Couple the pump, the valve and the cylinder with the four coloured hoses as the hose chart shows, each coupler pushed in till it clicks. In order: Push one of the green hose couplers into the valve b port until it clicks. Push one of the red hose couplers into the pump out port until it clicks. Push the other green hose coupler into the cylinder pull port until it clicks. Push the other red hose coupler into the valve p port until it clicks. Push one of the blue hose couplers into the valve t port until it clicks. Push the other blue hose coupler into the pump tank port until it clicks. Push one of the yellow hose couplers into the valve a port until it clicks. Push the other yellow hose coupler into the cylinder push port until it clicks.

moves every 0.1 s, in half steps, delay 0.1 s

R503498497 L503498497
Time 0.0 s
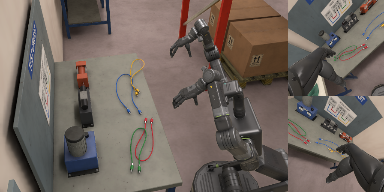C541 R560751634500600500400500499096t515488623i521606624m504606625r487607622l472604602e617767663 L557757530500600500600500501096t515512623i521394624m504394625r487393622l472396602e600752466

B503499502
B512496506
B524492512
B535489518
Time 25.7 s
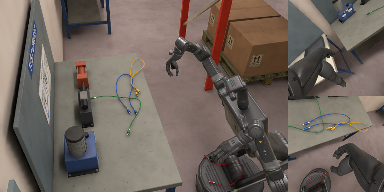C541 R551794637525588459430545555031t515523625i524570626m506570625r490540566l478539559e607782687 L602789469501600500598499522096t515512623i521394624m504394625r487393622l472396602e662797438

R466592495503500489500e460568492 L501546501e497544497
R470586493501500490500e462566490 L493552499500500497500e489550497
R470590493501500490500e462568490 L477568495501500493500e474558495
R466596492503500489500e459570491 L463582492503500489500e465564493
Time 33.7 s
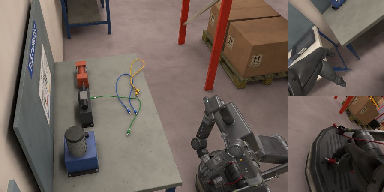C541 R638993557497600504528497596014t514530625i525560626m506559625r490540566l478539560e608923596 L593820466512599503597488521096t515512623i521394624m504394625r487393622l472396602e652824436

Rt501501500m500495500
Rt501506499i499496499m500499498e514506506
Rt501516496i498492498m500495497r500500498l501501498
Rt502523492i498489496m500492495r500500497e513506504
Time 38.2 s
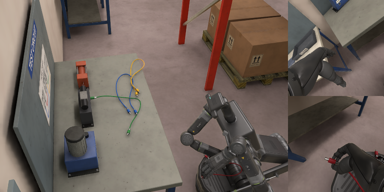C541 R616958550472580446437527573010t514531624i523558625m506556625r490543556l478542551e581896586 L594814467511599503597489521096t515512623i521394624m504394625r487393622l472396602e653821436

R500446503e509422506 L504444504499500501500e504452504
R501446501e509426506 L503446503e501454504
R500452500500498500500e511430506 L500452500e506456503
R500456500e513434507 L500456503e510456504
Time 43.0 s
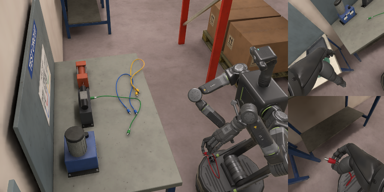C541 R606887549480574436427533560010t515532624i525558625m506556626r490543556l478542551e588815612 L592762467512599502597488521096t515512623i521394624m504394625r487393622l472396602e657767443

R456406493484482504500
R459406493486482503500
R462404493486484503500
R463404492486484503500
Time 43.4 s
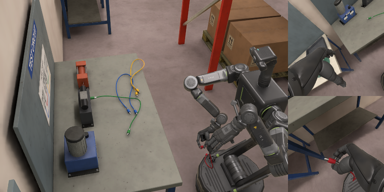C541 R598870548486567427420536548010t515532624i525558625m506556626r490543556l478542551e580798622 L592762466512599503597488521096t515512623i521394624m504394625r487393622l472396602e657767443

R463404489487486504500e491418544
R462404485487488504500e496420538
R464402482486488506500e500426540
R467404482487488507500e506436534
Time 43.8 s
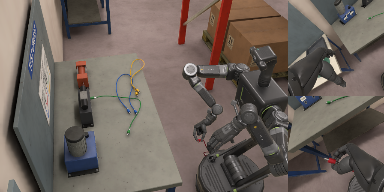C541 R589847544493558419414538535010t515532624i525558625m506556626r490543556l478542551e578781631 L592762466512599502597488521096t515512623i521394624m504394625r487393622l472396602e657767443

R469404481489490506500e507434532
R470404479489492506500e509440531
R472402480487492507500e513444527
R476400485486494509500e514446528
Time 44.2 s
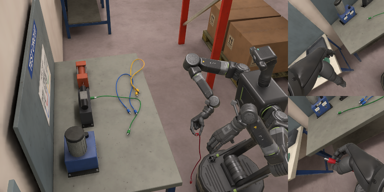C541 R583826539496551414410536525010t515532624i525558625m506556626r490543556l478542551e579767639 L592762466512599502597488521096t515512623i521394624m504394625r487393622l472396602e657767443

R480400486486494509500e514450525
R484400490486494511500e517454525
R487402493486496511500e517458525
R489396494485498513500e520458520
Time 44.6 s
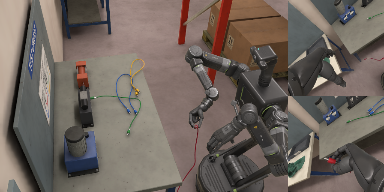C541 R579808536497543410407532518010t515532624i525558625m507556626r490543556l478542551e582757644 L592762466512599502597488521096t515512623i521394624m504394625r487393622l472396602e657766443

R491396494485498513500e520460520
R493396496485498513500e520464520
R494396497483500514500e519468515
R496398496485500516500e517470511
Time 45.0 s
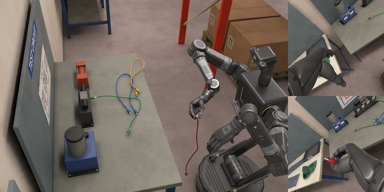C541 R576783534495531405404524513010t515532624i525558625m506556626r490543556l478542551e586748649 L592762466512599502597488521096t515512623i521394624m504394625r487393622l472396602e657767443

R494396497485500516500e520468511
R496398499485502513500
R496398499485504513500
R499396499485504513500e518470501
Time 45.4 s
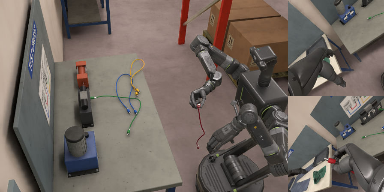C541 R575761533491520402402516512010t515532624i525558625m506556625r490543556l478542551e590741652 L592762466512599502597488521096t515512623i521394624m504394625r487393622l472396602e657767443

R500396500485504513500e521466501
R501396501486504511500e523466500
R501396501487506510500e523466497
R500396503489508509500e523466494
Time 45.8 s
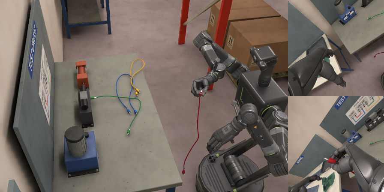C541 R574739532487509401401508514010t515532624i525558625m506556625r490543556l478542551e595734652 L592762466512599502597488521096t515512623i521394624m504394625r487393622l472396602e657767443

R501396504489508509500e524466493
R503396506490508507500e524466493
R501398507490508507500e527466490
R501396507490508507500e528466488
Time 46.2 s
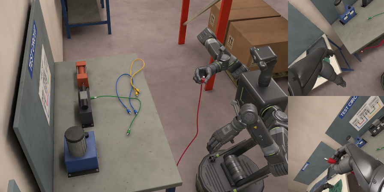C541 R574717532481500402402504519010t515532624i525558625m506556625r490543556l478542551e600727651 L592762466512599502597488521096t515512623i521394624m504394625r487393622l472396602e657767443

R501396507490508504500
R504396507490508504500
R503400508492508506500
R503410508493508504500
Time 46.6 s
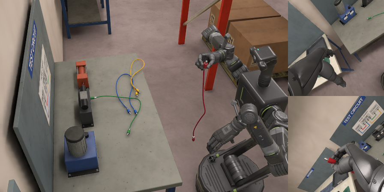C541 R574695533475493403403502525010t515532624i525558625m506556625r490543556l478542551e605721648 L592762466512599502597488521096t515512623i521394624m504394625r487393622l472396602e657767443

R503422508493508504500e525474483
R503440508494506503500
R501456507494504503500
R500476506
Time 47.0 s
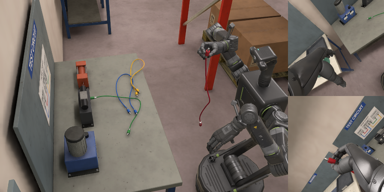C541 R574680534471488405404501529010t515532624i525558625m506556625r490543556l478542551e610716644 L593762466512599502597488521096t515512623i521394624m504394625r487393622l472396602e657767443

R501492504
Rt506522492i496487495
hold
hold
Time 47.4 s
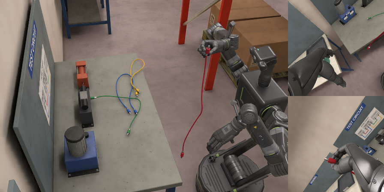C541 R574678534470487405405500530010t515532624i524558625m506556625r490543556l478542551e611715644 L592762466512599502597488521096t515512623i521394624m504394625r487393622l472396602e657767443

hold
R501498504
R503498506
hold
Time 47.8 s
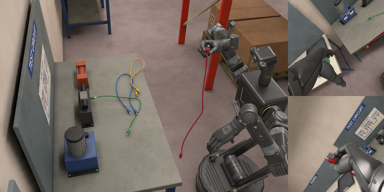C541 R574678535470487405405500530010t516531624i523559626m506555625r490543556l478542551e611715644 L592762466512599502597488521096t515512623i521394624m504394625r487393622l472396602e657767443

hold
R501496504
Rt503522492m499492496
hold
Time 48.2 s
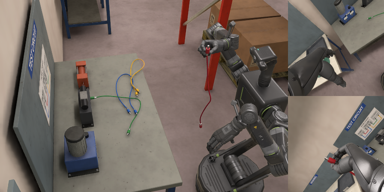C541 R574678535470487405405500530010t516531624i523559626m506555625r490543556l478542551e611715644 L592762466512599502597488521096t515512623i521394624m504394625r487393622l472396602e657767443

hold
hold
hold
hold
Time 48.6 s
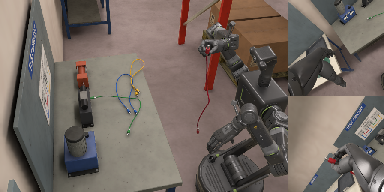C541 R574678535470487405405500530010t515531624i523559626m506555625r490543556l478542551e611715644 L592762466512599502597488521096t515512623i521394624m504394625r487393622l472396602e657767443

hold
hold
hold
hold
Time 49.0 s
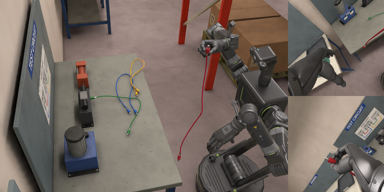C541 R574678535470487405405500530010t515531624i523559626m506555625r490543556l478542551e611715644 L592762466512599502597488521096t515512623i521394624m504394625r487393622l472396602e657767443

hold
hold
Rt502522492m500492497
hold
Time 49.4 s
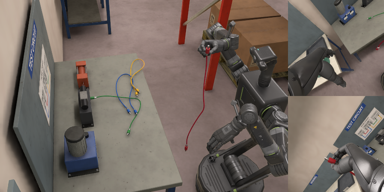C541 R574678535470487405405500530010t515531624i523559626m506555625r490543556l478542551e611715644 L592762466512599502597488521096t515512623i521394624m504394625r487393622l472396602e657767443

hold
hold
hold
hold
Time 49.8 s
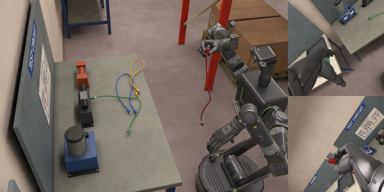C541 R574678535470487405405500530010t514532624i523559626m506556626r490543556l478542551e611715644 L592762466512599502597488521096t515512623i521394624m504394625r487393622l472396602e657767443

hold
hold
hold
hold
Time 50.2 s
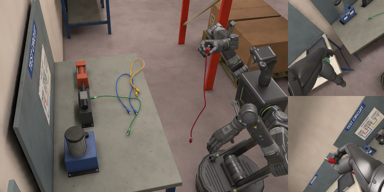C541 R574678535470487405405500530010t514532624i523559626m506556626r490543556l478542551e611715644 L592762466512599502597488521096t515512623i521394624m504394625r487393622l472396602e657767443

Rm499491495
hold
hold
hold
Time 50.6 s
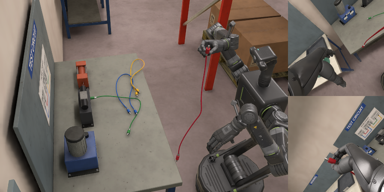C541 R574678535470487405405500530010t514532624i523559626m506556626r490543556l478542551e611715644 L592762466512599502597488521096t515512623i521394624m504394625r487393622l472396602e657767443

hold
hold
hold
hold
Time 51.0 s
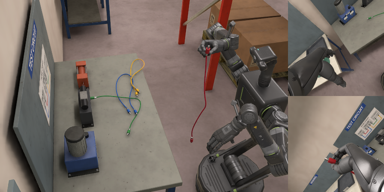C541 R574678535470487405405500530010t514532624i523559626m506556625r490543556l478542551e611715644 L592762466512599502597488521096t515512623i521394624m504394625r487393622l472396602e657767443

hold
hold
hold
hold
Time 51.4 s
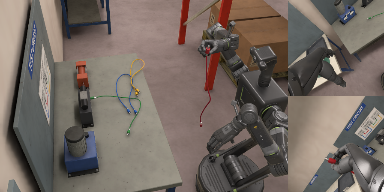C541 R574678535470487405405500530010t514532624i523559626m506556625r490543556l478542551e611715644 L592762466512599502597488521096t515512623i521394624m504394625r487393622l472396602e657767443

hold
hold
hold
hold
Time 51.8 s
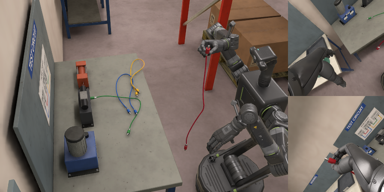C541 R574678535470487405405500530010t514532624i523559626m506556625r490543556l478542551e611715644 L592762466512599502597488521096t515512623i521394624m504394625r487393622l472396602e657767443

hold
hold
hold
hold
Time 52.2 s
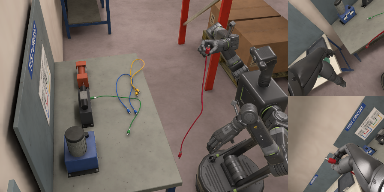C541 R574678535470487405405500530010t514532624i523559626m506556625r490543556l478542551e611715644 L592762466512599502597488521096t515512623i521394624m504394625r487393622l472396602e657767443

hold
hold
hold
hold
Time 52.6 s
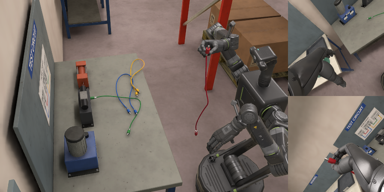C541 R574678535470487405405500530010t514532624i523559626m506556625r490543556l478542551e611715644 L592762466512599502597488521096t515512623i521394624m504394625r487393622l472396602e657767443

hold
hold
hold
hold
